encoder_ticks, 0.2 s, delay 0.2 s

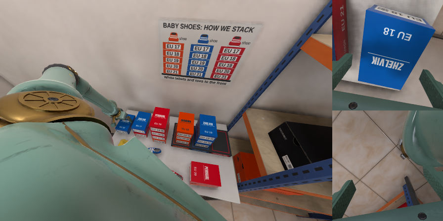R joints -10 19 -46 34 22 -15 35, 26 -310 561, 0 1 -100, 1 100 1, 110. L joints 55 76 -126 76 71 -7 60, 238 609 812, 22 11 -97, -50 87 -1, 110. Torso joints 475. Base. Head 41 50. Camera 85 50 1507, 48 42 -77, 65 -76 0
1934,2262,1526,2437,2303,1883,2444,110,2674,2918,617,2907,2850,1964,2726,110,475,0,0,2048,2513,2621

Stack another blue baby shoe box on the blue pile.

1928,2266,1532,2452,2295,1874,2451,110,2422,2824,892,2730,3335,1947,2184,110,473,0,0,2048,2513,2622
